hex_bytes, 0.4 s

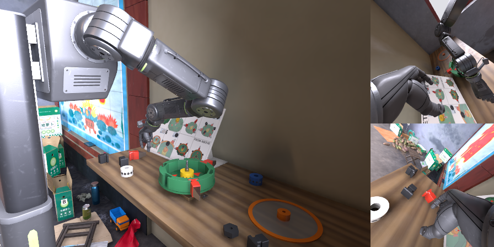R -173 317 932, 1 100 -1, -60 1 80, 30, tips 13 10 104, 13 69 106, 6 37 62, -8 34 56, -18 33 50. L -115 8 1030, 0 100 0, -83 0 56, 33, tips 12 -7 104, 12 -70 105, 5 -36 62, -8 -34 55, -18 -33 50. Base. Camera 407, 0 21 98, 100 -2 0

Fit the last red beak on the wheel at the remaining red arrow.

83BBAE878815811A359FD8008008008008008008008008008008008008008008007FE80D80180080080096E800800800800800800800800800800800800800800800800800800
